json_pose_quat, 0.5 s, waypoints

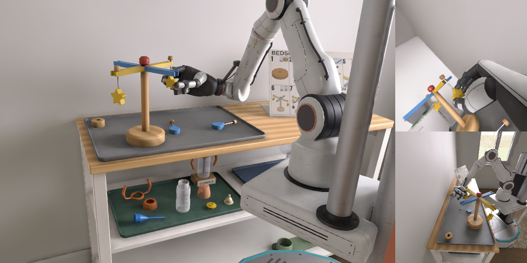R 605 57 179, -15 99 0, 95 14 27, 22, tips 21 40 177, 34 82 179, 9 85 178, -15 61 79, -31 59 72. Camera -208 819 431, 62 -69 -36, -73 -68 4
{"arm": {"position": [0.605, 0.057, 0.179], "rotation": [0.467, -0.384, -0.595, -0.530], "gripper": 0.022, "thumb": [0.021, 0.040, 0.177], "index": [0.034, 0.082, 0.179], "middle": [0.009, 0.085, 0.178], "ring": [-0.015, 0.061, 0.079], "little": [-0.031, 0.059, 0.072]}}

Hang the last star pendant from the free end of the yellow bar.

{"arm": {"position": [0.601, 0.078, 0.178], "rotation": [0.469, -0.387, -0.595, -0.525], "gripper": 0.007, "thumb": [0.024, 0.049, 0.175], "index": [0.032, 0.072, 0.176], "middle": [0.010, 0.085, 0.178]}}
